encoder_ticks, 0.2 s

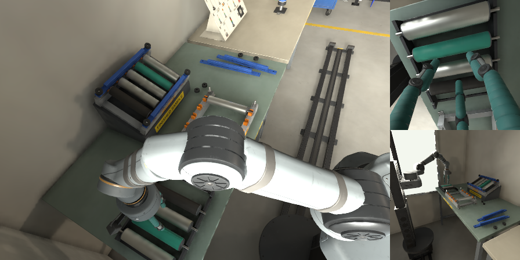R joints -47 27 53 78 -15 57 65, 585 269 103, -1 0 -100, 87 50 -1, 64. Torso joints 865. Base. Camera 329 341 799, 35 -49 -80, -88 -47 -10
1514,2352,2652,2940,1873,2700,2790,64,865,0,0,2048

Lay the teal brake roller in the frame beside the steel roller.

1506,2320,2698,2883,1875,2709,2824,64,865,0,0,2048
